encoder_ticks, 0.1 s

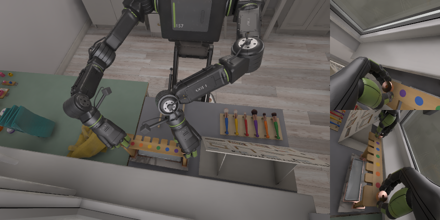R joints 70 26 -45 52 82 -81 -51, 634 -193 223, 0 1 -100, 41 91 1, 19, tips 15 28 124, 23 63 125, 6 62 125, -10 43 56, -22 42 51. L joints 93 2 -102 57 63 -91 105, 630 54 222, 1 1 -100, -66 -75 -1, 19, tips 14 -27 124, 24 -61 126, 6 -61 125, -10 -43 56, -22 -42 51. Torso joints 432. Base. Camera 819 71 871, -46 -17 -87, -20 98 -8
2848,2347,1538,2643,2978,1126,1470,19,15,28,124,23,63,125,6,62,125,-10,43,56,-22,42,51,3111,2066,889,2691,2761,1012,3242,19,14,-27,124,24,-61,126,6,-61,125,-10,-43,56,-22,-42,51,432,0,0,2048

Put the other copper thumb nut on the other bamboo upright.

2846,2346,1538,2642,2978,1127,1469,4,17,42,120,22,54,122,6,58,123,-10,43,56,-21,42,51,3106,2063,889,2683,2763,1013,3236,4,17,-43,120,22,-50,122,6,-57,123,-10,-42,56,-21,-41,51,431,0,0,2048
